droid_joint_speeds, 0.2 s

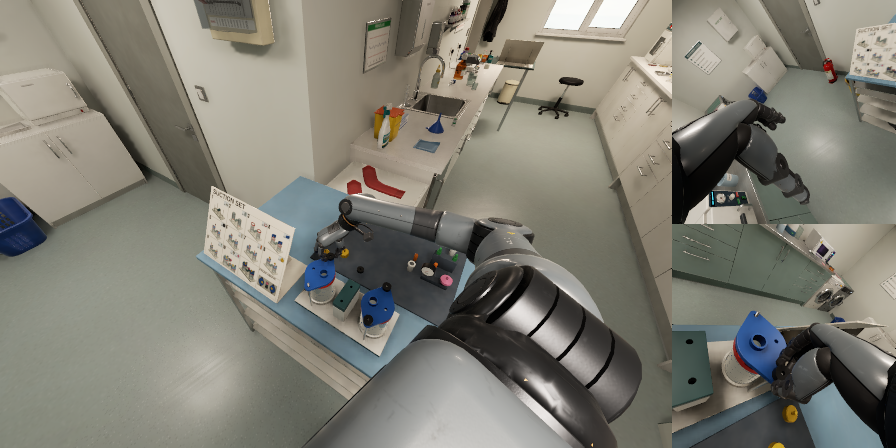R joints 15 62 -30 90 95 -54 -58, 524 -346 168, 0 0 -100, 47 88 0, 21, tips 16 26 124, 25 65 125, 6 64 125, -13 40 66. L joints -24 71 65 127 90 -97 16, 372 482 601, 0 0 -100, -100 0 0, 96, tips 17 13 122, 29 -106 123, 6 -107 125, -18 -107 121. Torso joints 928. Base. Head -38 45. Camera 115 -50 825, 56 -44 -71, -62 -79 0

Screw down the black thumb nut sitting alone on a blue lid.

[-0.61, 0.07, 0.12, 0.69, -1.54, 0.93, 2.55, 0.93, 0.003, 0.016, -0.006, -0.001, -0.032, -0.004, 0.000, 0.003, -0.008, 0.001, 0.000, -0.006, 0.00, 0.01, -0.02, 0.00, -0.01, 0.01, 0.01, 0.00, 0.000, 0.000, 0.000, 0.000, 0.000, 0.000, 0.000, 0.000, 0.000, 0.000, 0.000, 0.000, 0.002, 0.000, 0.000, 0.00, 0.00, 0.00]
